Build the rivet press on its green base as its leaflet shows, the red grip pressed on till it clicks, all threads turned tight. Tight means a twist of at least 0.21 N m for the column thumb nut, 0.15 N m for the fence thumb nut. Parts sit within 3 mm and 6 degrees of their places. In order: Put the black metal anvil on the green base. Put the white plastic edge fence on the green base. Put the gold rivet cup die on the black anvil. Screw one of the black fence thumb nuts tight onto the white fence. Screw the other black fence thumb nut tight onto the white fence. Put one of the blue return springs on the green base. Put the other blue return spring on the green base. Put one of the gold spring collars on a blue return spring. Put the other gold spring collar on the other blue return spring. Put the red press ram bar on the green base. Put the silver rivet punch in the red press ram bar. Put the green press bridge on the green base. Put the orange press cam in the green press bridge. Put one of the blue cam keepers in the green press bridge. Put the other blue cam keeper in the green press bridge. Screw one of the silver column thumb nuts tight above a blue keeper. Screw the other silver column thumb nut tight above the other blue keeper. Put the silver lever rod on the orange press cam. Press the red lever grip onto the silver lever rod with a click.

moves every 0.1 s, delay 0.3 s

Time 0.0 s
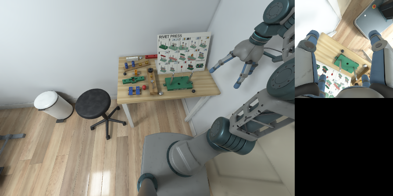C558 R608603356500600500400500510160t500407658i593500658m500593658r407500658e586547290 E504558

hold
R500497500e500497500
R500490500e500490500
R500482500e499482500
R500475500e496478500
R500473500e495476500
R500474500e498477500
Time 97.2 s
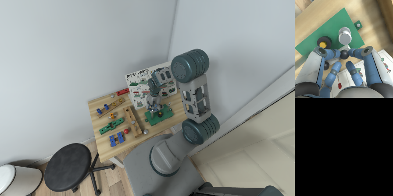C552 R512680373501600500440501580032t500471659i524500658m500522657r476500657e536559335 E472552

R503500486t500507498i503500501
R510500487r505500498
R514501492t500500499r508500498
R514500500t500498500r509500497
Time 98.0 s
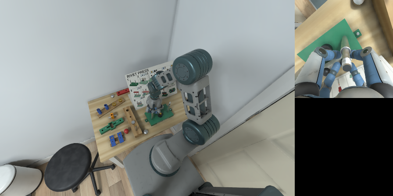C552 R514680367500600501440499580034t500477657i524500657m500530659r477500657e539557331 E472552

R489500513i495500499e495506506
R486501508i491500498m500501500
R486500499i491500497
R485500493i492500497
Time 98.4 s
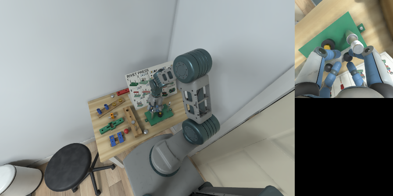C552 R514680372500600500440500580028t500476658i531500659m500523657r477500657e537559334 E472552

R488500488t500506498i497500499
R494500486t500507497i501500500
R503500486t500507497i503500501r501500499
R510501487r505500498
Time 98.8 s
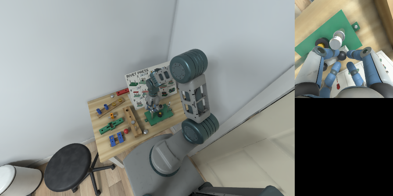C552 R510680371501600500440501580034t500471659i522500657m500524657r476500658e535558334 E472552

R514501492t500500501r509500497
R514500500t500498501r509500497
R514500508r507500497
R511501513m500494498r502500499
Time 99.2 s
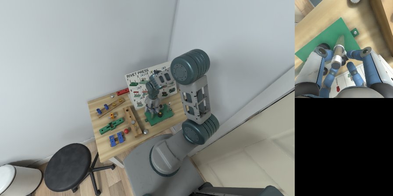C552 R512680366500600501440500580028t500478656i524500657m500526658r471500659e537557331 E472552

R504501514m500492498r499500501
R495500514m500493498r498500501
R489500513m500496499r498500501
R486501509i492500497m500501500
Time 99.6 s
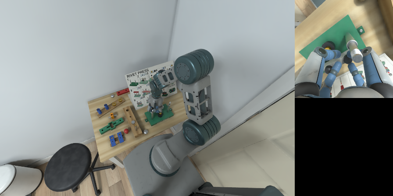C552 R516680369500600500440500580032t500476657i527500658m500527658r478500656e539558333 E472552

R486500499i491500497
R485500493i493500497
R488500488t500505499i497500499
R494500487t500507498i501500500
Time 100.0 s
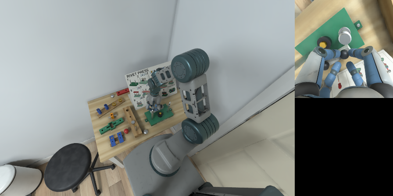C552 R512680373501600500440501580032t500472658i526500658m500523657r476500657e536559335 E472552

R503500486i502500501
R510501487t500504498
R514501492t500499500r508500497
R514501500r509500497
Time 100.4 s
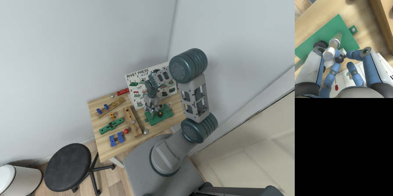C552 R509680369500600501440499580029t500476657i522500656m500524657r470500659e535557332 E472552

R513501508t500498501
R511501512m500494499r501500500
R504501514m500493498
R496500514i499500500m500493498r498500501
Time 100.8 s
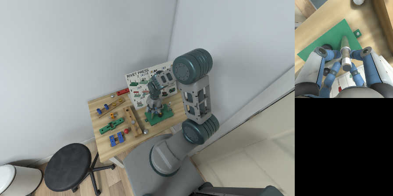C552 R514680367500600501440499580034t500476657i524500657m500530659r477500657e539557331 E472552

R489500513i495500499m500496499e495506506
R486501509i493500498m500500501
R486501499i492500498m500502501
R485500493i493500498
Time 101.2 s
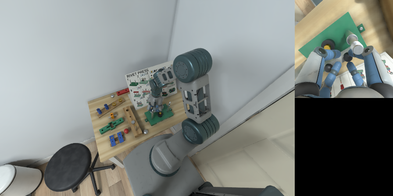C552 R514680372500600500440500580028t500476657i530500659m500523657r477500657e538558334 E472552

R488501488t500505499i498500499m500501500
R494501487t500506498i501500500
R503500486t500506498
R510501487
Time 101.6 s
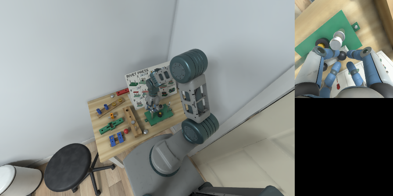C552 R510680371501600500440501580034t500471659i522500657m500524658r476500658e535558334 E472552

R514501491t500500501r508500498
R514500500t500498501r509500497
R514500508r507500497
R512501514m500495498
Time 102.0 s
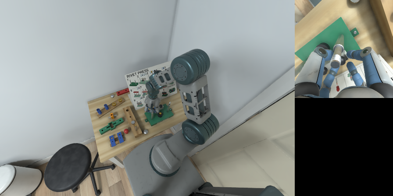C552 R512680367500600501440500580028t500478657i523500657m500525658r471500659e537557331 E472552

R504501514m500493497r499500500
R496500514m500493498
R489501514r497500501
R486501511i494500499m500499500
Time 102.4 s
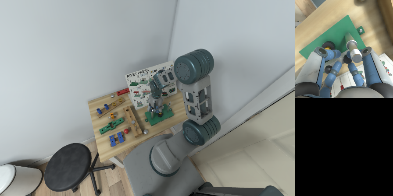C552 R516680369500600500440500580032t500476658i527500658m500527658r479500656e539558333 E472552

R492501497i492500498m500502501
R498500488501499500500t500502499i493500498
R499501489500490500500t500503498
R500501496500481500500t500502499i499500499m500501500
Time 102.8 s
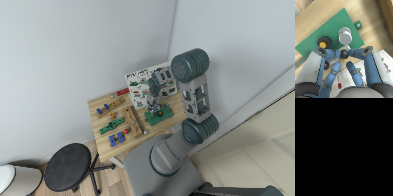C552 R513680373500600500440501580030t500473658i527500658m500522657r476500657e536558334 E472552

R500501500500476501500i502500500
R500501500500476500500t500500501
R500501500500485500500i502500501
R500501500500494500500
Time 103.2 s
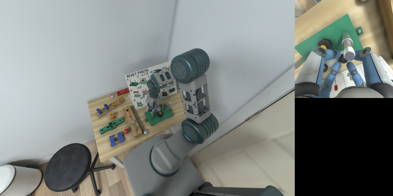C552 R512680370500600500427500568029t500476657i522500657m500524658r476500657e536558333 E472552

hold
hold
Rt500506500i495500500m500495500r504500501
hold
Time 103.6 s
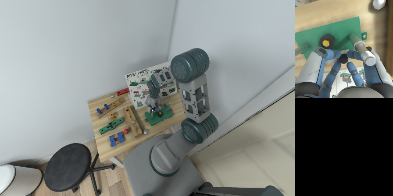C552 R512681370500600500415500553029t500476658i524500657m500524657r476500657e536558334 E472552

Rt500506500i495500500m500495500r504500501
Rt500501499i499500500m500495500r505500500
Rt500503498i497500499m500498499r502500499
Rt500509496i489500495m500490495r510500495
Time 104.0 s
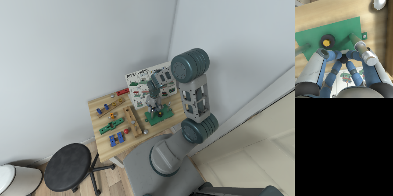C552 R513680370500600500415500553022t500480659i521500658m500521658r479500658e536558334 E472552

Rt500514494i481500491m500483491r517500491
Rt500516492i477500487m500478488r521500488
R500501501500502500500
R500500501500511500500
R499499501500520500500i480500489
R499499501500525500500
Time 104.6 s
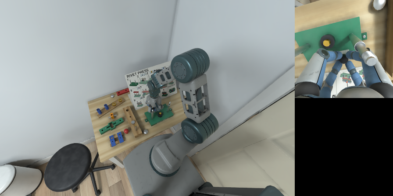C552 R513681370500600500415500553019t500481658i519500657m500519657r481500657e536558334 E472552

R500499501500525500500
R500499501501525500500
R500500501501526500500
R499500501500526500500
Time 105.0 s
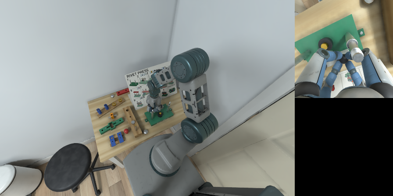C552 R512681370500600500433500574019t500481658i519500657m500519657r481500657e536558334 E472552

R499499501500524500500
R500499501500516500500
hold
R500500501500502500500
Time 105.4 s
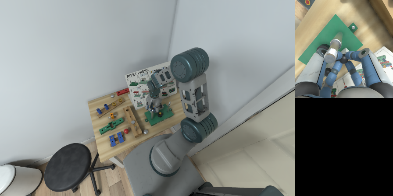C552 R512681370500600500463500593019t500481658i519500657m500519657r481500657e536557334 E472552

hold
hold
Rt500508496i490500495m500489494r510500495
Rt500501500i499500500m500501500r499500500
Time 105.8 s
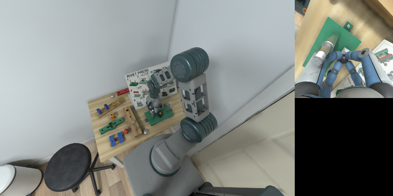C552 R513681370500600500472500596019t500481658i519500657m500519657r481500657e536557334 E472552

Rt500498500i502500500m500502500r498500500
Rt500496500i504500500m500504500r496500500
Rt500493500i506500500m500506500r494500500
Rt500494499i506500500
R500500499t500497499i503500500r497500500
hold
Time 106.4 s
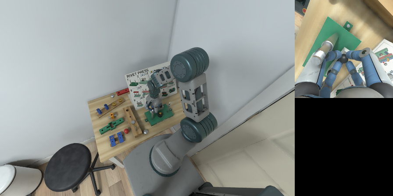C552 R512681370500600500473500596028t500476658i523500657m500523657r477500657e536557334 E472552

R500494499t500501500
R500484500
R499471501
R496458502
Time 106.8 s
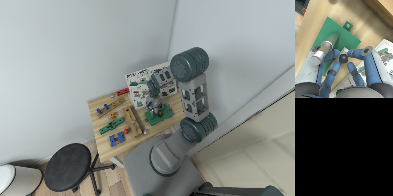C552 R512680370500600500473500596035t500473657i526500657m500526658r474500657e536557333 E472552

R490451504e515490476
R481449506e509493483
R471456510e497496496
R459468515500499500500e484501510
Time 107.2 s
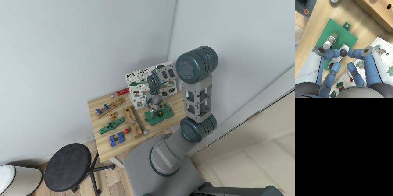C552 R511667370500600500473500596034t500474657i526500657m500527658r474500657e542552325 E472552

R450483518e474507520
R446495519500499500500
R445503518
R444507515500499500500
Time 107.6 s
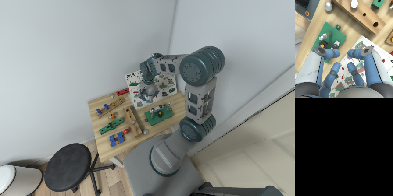C552 R498650375500600501472499596034t500474657i526500657m500527658r474500657e537552327 E472552

R444508511500499500500
R444507508
R443507504
R443507501501499501500
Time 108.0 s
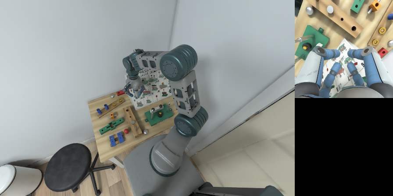C552 R475652383500600500471500596034t500474657i526500657m500527658r474500657e520558338 E472552

R443508497
R444508493e459518507
R444511491500499500500e459520505
R446515491e457521505
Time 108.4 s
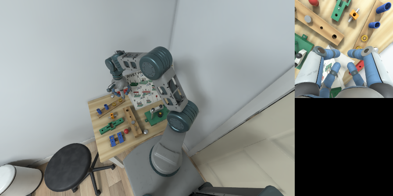C552 R451655384500600500470500595034t500474657i526500657m500527658r474500657e502564345 E472552

R452523492501499501500e460523504
R461532493501499501500
R475534495
R488529499
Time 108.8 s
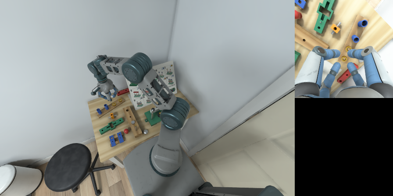C552 R428660381501600499469501595034t500474657i526500657m500527658r474500657e485573347 E472552

R497519500
R501508500
hold
hold
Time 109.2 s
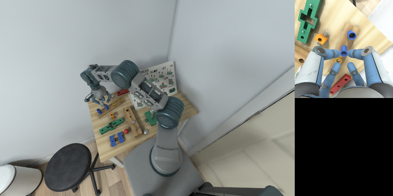C552 R419673380501600500469500595034t500474657i526500657m500527658r474500657e477580349 E472552

R501508500
R501516500
R501520500
R500518500
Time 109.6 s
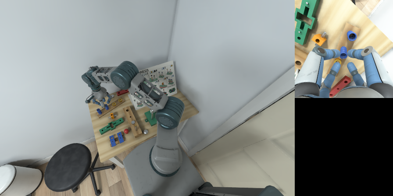C552 R419675380500600500469500595034t500474657i526500657m500527658r474500657e477581349 E472552

R500511500
hold
hold
hold
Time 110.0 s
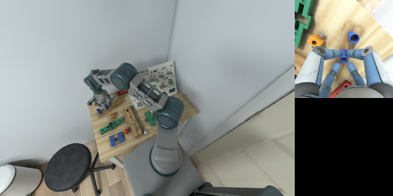C552 R419682380500600500469500595034t500474657i526500657m500527658r474500657e475584349 E472552

Rt500505500i495500500m500495500r504500500
hold
Rt500505500i495500500m500495500r504500500
Rt500505500i495500500m500494500r504500500
Rt500505500i495500500m500495500r504500500
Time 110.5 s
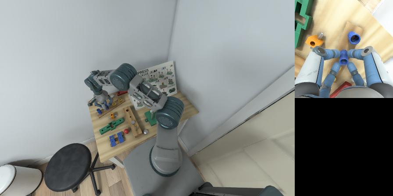C552 R419682380500600500469500595027t500477657i523500657m500523658r476500657e475584349 E472552

Rt500499500i498500500m500499500r504500500
Rt500502499i497500499m500496498r502500499
Rt500506497i493500496m500491496r506500497
Rt500509496i488500494m500487494r510500495
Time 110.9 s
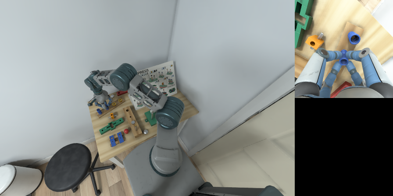C552 R419682380500600500469500595021t500480658i520500658m500521659r479500658e475583349 E472552

Rt500509496i487500494m500486493r512500494
Ri488500494
Rr511500495
Rm500487494
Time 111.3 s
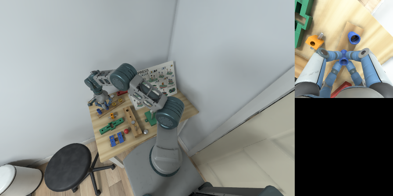C552 R419682380500600500469500595020t500481657i519500657m500520658r480500657e475584349 E472552

hold
hold
R500490500
R501479500
R507468500500499500500
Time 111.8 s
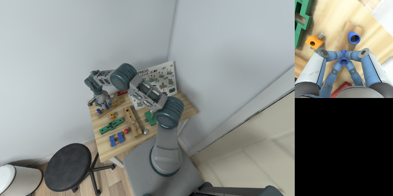C552 R419682380500600500469500595019t500481657i519500657m500519658r480500657e475584349 E472552

R516462499500498500500
R530463498500496500500
R541467497500493500500
R547473497500490500500e543477490
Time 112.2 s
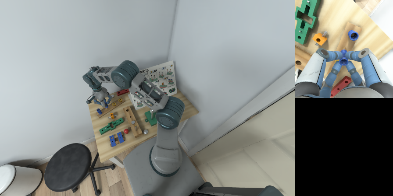C552 R422670380500600500467499595019t500481657i519500657m500519658r480500657e481576348 E472552

R549476496499488499500e544480489
R551479496499488499500
R552481497500488499500
R552483497500487500500
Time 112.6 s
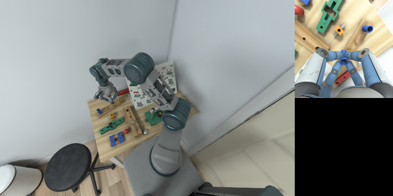C552 R440658378499600501455499589019t500481657i519500657m500519658r480500657e498566343 E472552

R552484496500487500500
R553484496500488499500
R553485496500488499500
R553486496499488499500
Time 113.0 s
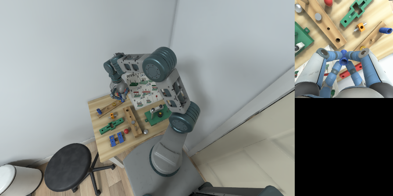C552 R462651376499600501440498580019t500481657i519500657m500519658r480500657e516557336 E472552

R553486497499488499500
R553487497500487499500
R553488496500487499500
R553488496500488499500
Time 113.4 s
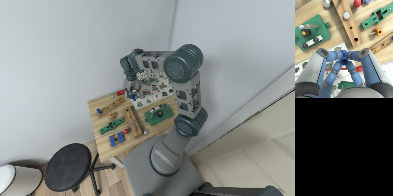C552 R484645374499600501426499568019t500481657i519500657m500519658r480500657e533552327 E472552

R553489497500488499500
R554491497500488500500
R554492496500488500500
R554494496500488499500
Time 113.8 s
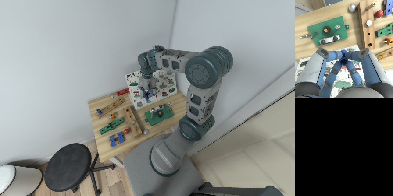C552 R507640372499600501415498553019t500481657i519500657m500519658r480500657e547549317 E472552

R553498496500489499500
R550506497500492499500
R543513497500495499500
R527518498500497499500
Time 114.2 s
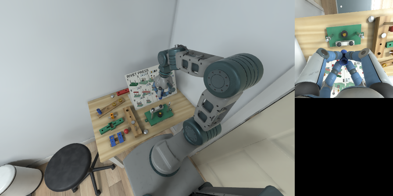C552 R529637370499600501407498538019t500481657i519500657m500519658r480500657e556548307 E472552

R511518499
R502512500
hold
hold
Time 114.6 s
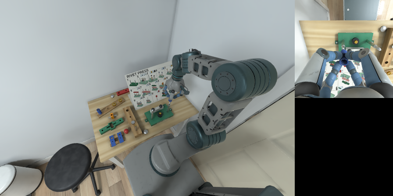C552 R542644369499600501406499533019t500481657i519500657m500519658r480500657e558548305 E472552

hold
hold
R500501500
R500503500
R500510500
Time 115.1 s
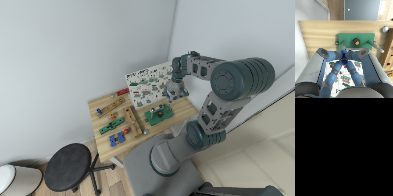C552 R542645369499600501406499533019t500481657i519500657m500519658r480500657e558548306 E472552

R500517500
R500520500
R500517500
R500511500
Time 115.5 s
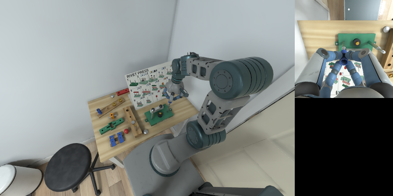C552 R542649369499600501406499533019t500481657i519500657m500519658r480500657e557548308 E472552

hold
hold
hold
hold
